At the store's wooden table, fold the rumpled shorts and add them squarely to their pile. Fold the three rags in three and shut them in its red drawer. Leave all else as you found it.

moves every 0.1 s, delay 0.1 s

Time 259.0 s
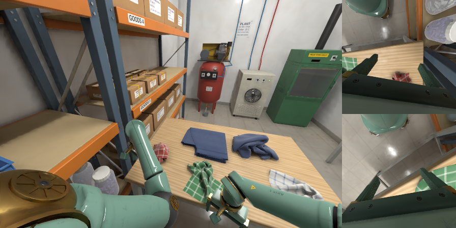C529 R551652309500600500424500564110e584560255 L464630357500600501423499564110e494605297 E540529

hold
E490503
E466509
E434518
E402527
E381533
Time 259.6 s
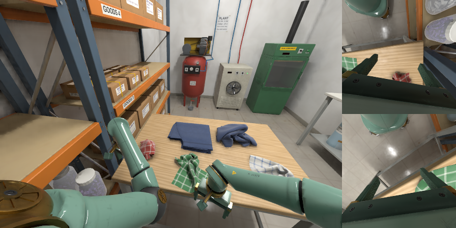C531 R536650317500600500414500550110e577559270 L442629349500600501413499550110e482604295 E530531

E374535
E384532
E410525
E445515
hold
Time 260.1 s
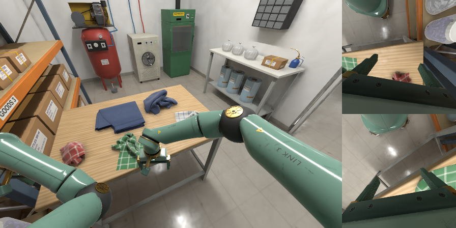C541 R477647322500600500401500490110e538555308 L382625293499600501401499489110e445600273 E494541

hold
hold
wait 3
E498500
E485496
E460490
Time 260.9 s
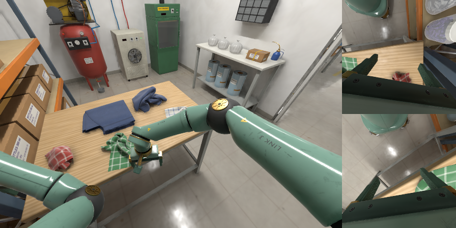C542 R473646321500600500401500486110e534555310 L379625289499600501401499485110e443599271 E492542

E428481
E397473
E371466
E355462
E348460
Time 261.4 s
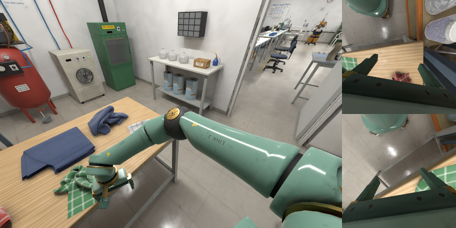C534 R433649297500600500419500442110e493558315 L365627224499600500419499441110e430602239 E464535

E353461
E367465
E391471
E423480
E457489
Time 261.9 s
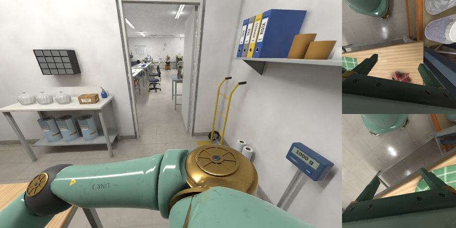C524 R404653238500600500474500403110e439562290 L398632139499600500475499403110e439606191 E425524

hold
hold
hold
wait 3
E502500
E516502
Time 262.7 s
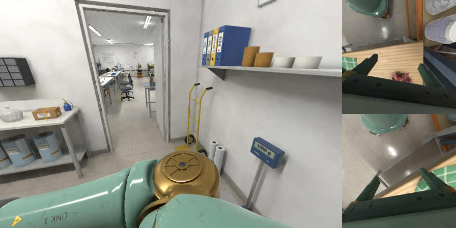C522 R404654223500600500489500401110e430563280 L412633124499600499490499401110e445607182 E416522

E539507
E569512
E597517
E623522
E642525
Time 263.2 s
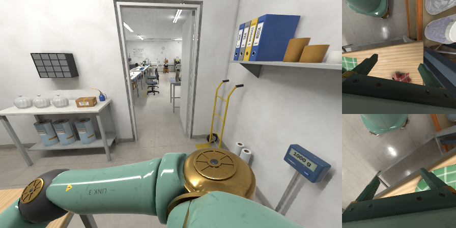C524 R406653247500600500465500406110e446562296 L389632149499600500465499406110e436606197 E430525

E656528
E664529
E663529
E656527
E641525
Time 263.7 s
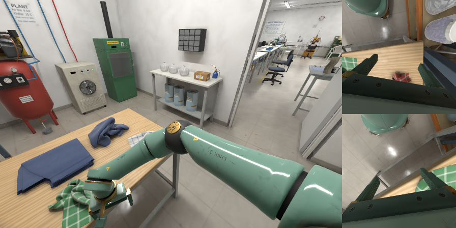C533 R453650311500600500407500464110e515559314 L369628258499600500407499463110e435603256 E479533

E621521
E595517
E565511
hold
hold
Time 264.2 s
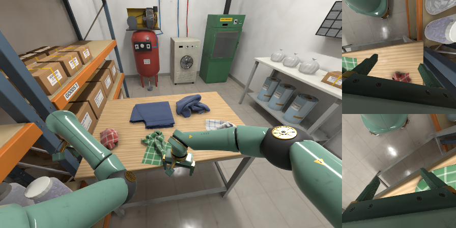C540 R514647324500600500404500528110e565556288 L415625333500600501404499528110e466600290 E516540

hold
hold
hold
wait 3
B500496502
B500491505
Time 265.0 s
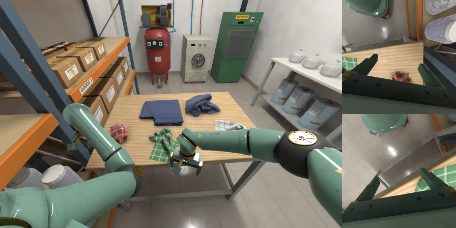C540 R517647323500600500405500531110e567556286 L418625336500600501405499531110e468600291 E518540

B500487508
L501499499 B499482510
B499476512
B500472515
R501499499 B500467518
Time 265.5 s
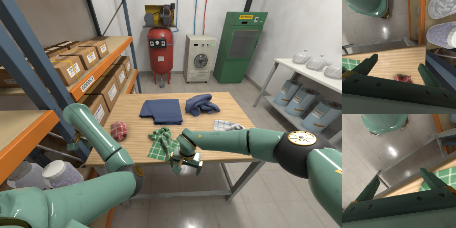C540 R517647323501600500405501531110e567556286 L419626336500600501405500531110e469600291 E518540

B500463521
B500459523
B499455524
B499451526
B500448528
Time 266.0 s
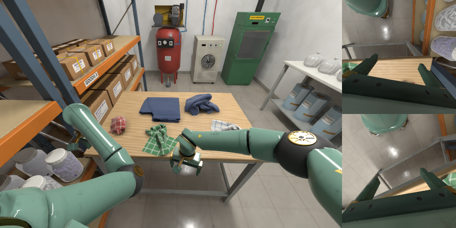C540 R517647323500600500405500531110e569556286 L418626336500600501405500531110e470600290 E518540

B500445530
B500442532
B500440533
B500438534
B500436535
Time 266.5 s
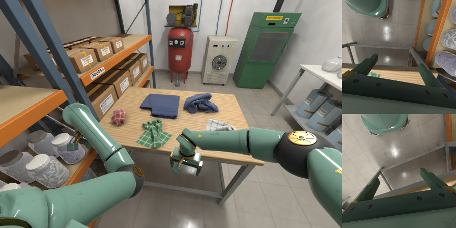C540 R517647323500600500405500531110e567556286 L418625336500600501405499531110e468600291 E518540

B500435535
B501434536
B501434537
B500434537
B500435536
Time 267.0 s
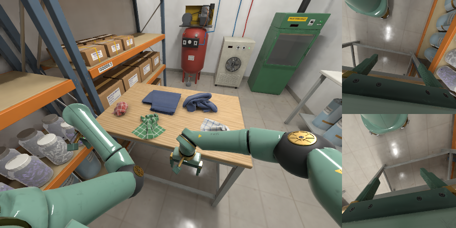C540 R517647323500600500405500531110e567556286 L418625336500600501405499531110e468600291 E518540

B500435535
B500436535
B500437534
B500439533
B500441532
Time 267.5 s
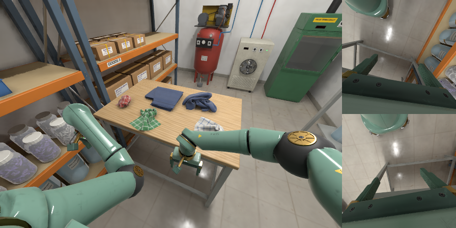C540 R517647323500600500405500531110e567556286 L418625336500600501405499531110e468600291 E518540

B500444531
B500447529
B500450527
B500453525
B500457523
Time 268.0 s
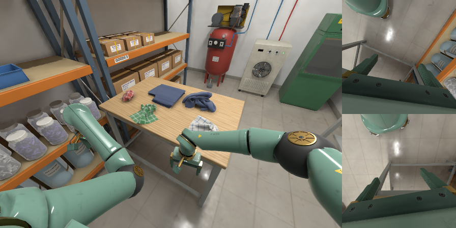C540 R517647323500600500405500531110e567556286 L418625336500600501405499531110e468600291 E518540

B500462521
B499466519
B499470517
B500475514
B500479511
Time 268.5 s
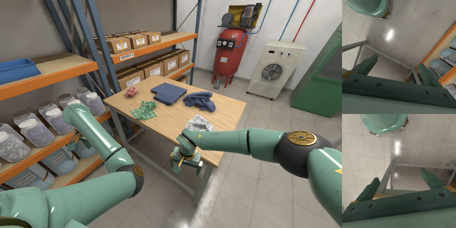C540 R517647323500600500405500531110e567556286 L418625336500600501405499531110e469600291 E518540

B500484509
B500490506
B499495503
B500497501
B501495503
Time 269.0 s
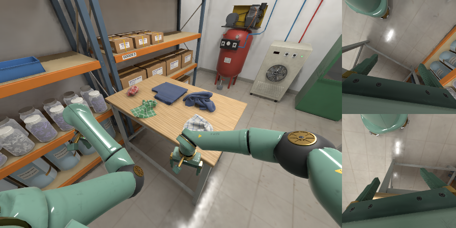C540 R517647323500600500405500531110e567556286 L418625336500600501405499531110e468600291 E518540

B502491506
B503487510
B504482513
B504477516
B505473520
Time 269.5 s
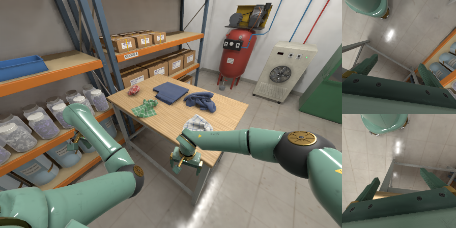C540 R517647323500600500405500531110e567556286 L418626336500600501405500531110e468600291 E518540

B507468523
B508464526
B509460529
B510456532
B511452535
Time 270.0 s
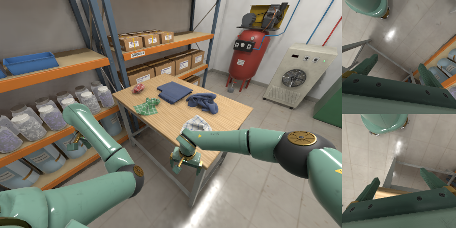C540 R517647323500600500405500531110e569556287 L418626336500600501405500531110e470600291 E518540

B511449537
B512445539
B513443541
B514440544
B515437545
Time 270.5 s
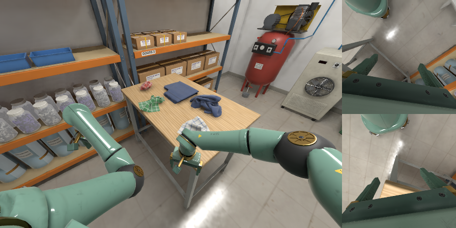C540 R517647323500600500405500531110e567556286 L418625336500600501405499531110e468600292 E518540

B515435546
B516433548
B517432550
B517431550
B516430551
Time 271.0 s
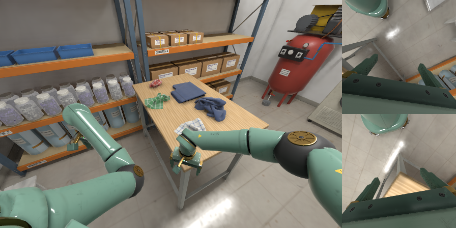C540 R517647323500600500405500531110e567556286 L418625336500600501405499531110e468600292 E518540

B517429551
B517428552
B517428552
B517429551
B517429551
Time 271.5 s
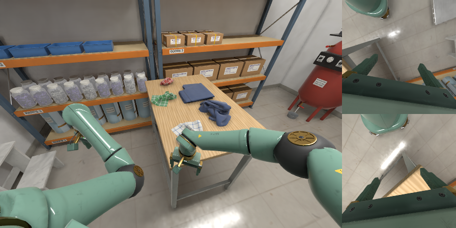C540 R517647323500600500405500531110e567556286 L418625336500600501405499531110e468600292 E518540

B517430551
B517431550
B516432549
B516434548
B515437546
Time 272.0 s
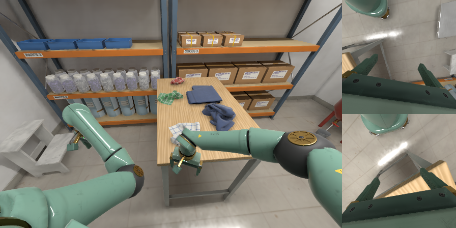C540 R517647323500600500405500531110e567556286 L418625336500600501405499531110e468600291 E518540

B514439544
B513441542
B513444540
B512447538
B511450536
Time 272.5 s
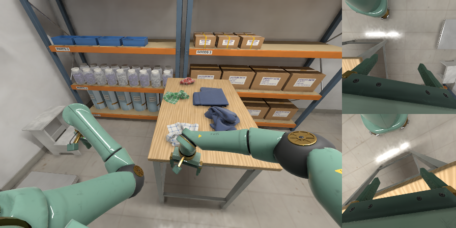C540 R517647323500600500405500531110e566556286 L418625336500600501405499531110e468600292 E518540

B510454533
B510458530
B509462528
B507466525
B506470521
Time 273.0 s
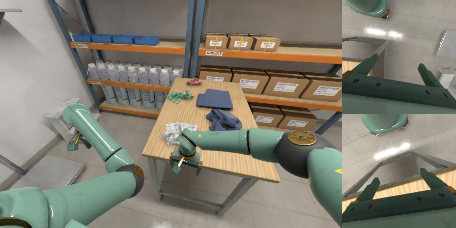C540 R517647323500600500405500531110e567556286 L418625336500600501405499531110e468600291 E518540

B505475518
B504479515
B504484512
B503488508
B501493505
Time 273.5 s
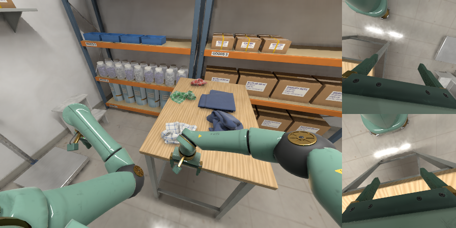C540 R517647323500600500405500531110e567556286 L418625336500600501405499531110e468600291 E518540

hold
hold
hold
hold
hold
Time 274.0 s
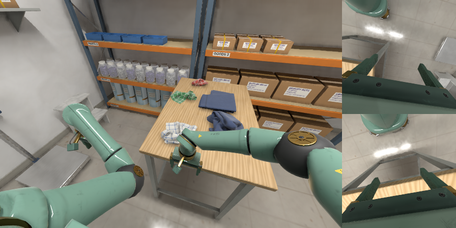C540 R517647323500600500405500531110e567556286 L418626336500600501405499531110e468600291 E518540

hold
hold
hold
L501498501
L502496504500501502500
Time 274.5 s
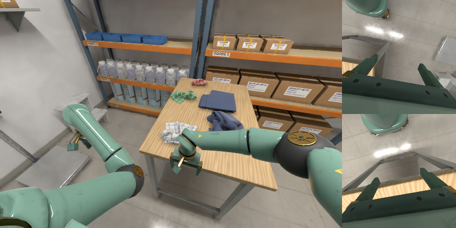C540 R517647323500600500405500531110e567556286 L418625336500600501405499531110e468600291 E518540

L503495507501502503500
L505493509501502503500
L506491511501503504500e503497502
L508489514502504506500e504497501
L510487516502504507500e503498501
